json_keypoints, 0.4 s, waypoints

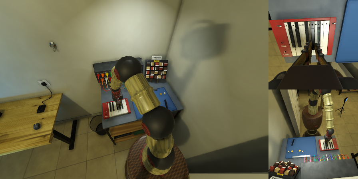R 568 -19 90, 0 -1 -100, -32 -95 1, 10. Base. Camera 44 150 963, 54 -36 -76, -55 -84 0
{"arm": {"points": [568.6, -18.6, 209.6, 572.9, -4.9, 89.5, 563.3, -33.8, 89.7]}, "base": [0.0, 0.0, 0.000]}

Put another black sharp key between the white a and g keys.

{"arm": {"points": [568.0, -19.5, 205.6, 572.6, -5.9, 85.6, 563.6, -32.9, 85.5]}, "base": [-0.3, -0.7, 0.000]}
